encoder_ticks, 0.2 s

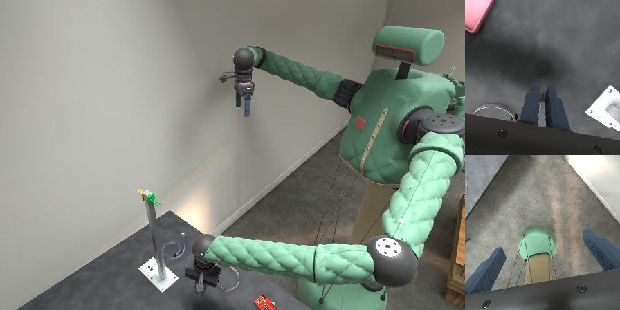R joints 110 54 -90 119 -73 98 -114, 646 -224 1321, 0 0 -100, 0 -100 0, 110. L joints 73 36 -93 74 74 -68 98, 945 253 850, 14 1 -99, 83 -54 11, 10. Torso joints 787. Camera 1009 829 1737, -25 -83 -50, -96 28 1
3295,2663,1024,3398,1222,3164,751,110,2884,2455,995,2885,2892,1272,3168,10,787

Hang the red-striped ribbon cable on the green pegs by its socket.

3294,2663,1024,3397,1222,3164,750,110,2896,2490,1000,2949,2835,1317,3140,0,787
